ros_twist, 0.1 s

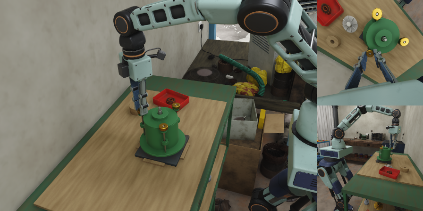R 565 93 175, 1 0 -100, -81 58 0, 25. Base. Camera 203 735 683, 35 -75 -57, -92 -37 -7

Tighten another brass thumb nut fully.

twist: {linear: {x: 0.003, y: 0.000, z: -0.001}, angular: {x: 0.02, y: 0.02, z: -0.72}}
gripper: {position: 0.013}
cmd_vel: {linear: {x: 0.000, y: 0.000}, angular: {z: 0.00}}
